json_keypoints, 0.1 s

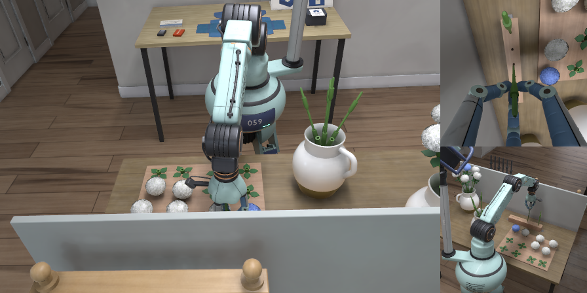R 568 -270 191, -1 0 -100, -60 80 1, 6, tips 0 -12 146, 11 8 146, -7 4 143. Base. Camera 1179 -424 930, -76 18 -63, 28 96 -6
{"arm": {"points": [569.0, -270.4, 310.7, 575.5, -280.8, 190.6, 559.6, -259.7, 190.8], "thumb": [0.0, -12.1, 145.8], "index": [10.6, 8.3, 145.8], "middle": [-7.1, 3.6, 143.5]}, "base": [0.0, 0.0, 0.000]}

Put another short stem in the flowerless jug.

{"arm": {"points": [569.2, -270.5, 332.7, 573.5, -278.2, 212.6, 561.5, -262.3, 212.8], "thumb": [0.0, 4.1, 136.7], "index": [-7.4, -9.7, 130.8], "middle": [8.8, -3.3, 133.5]}, "base": [0.1, 0.0, 0.000]}
